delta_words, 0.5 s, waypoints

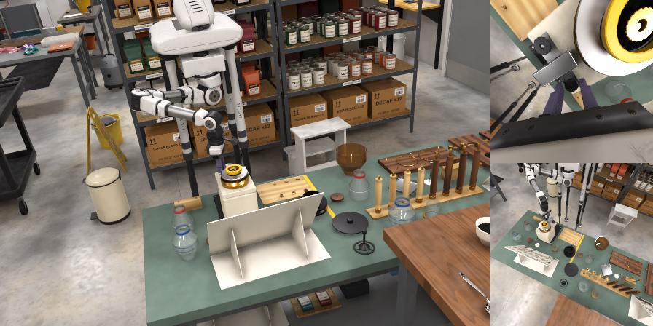R -214 910 1638, 0 100 1, -11 1 -99, 31. Base. Camera 1117, -6 48 88, 99 12 0

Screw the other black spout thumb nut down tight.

R up 2 ccw 25 B500500500
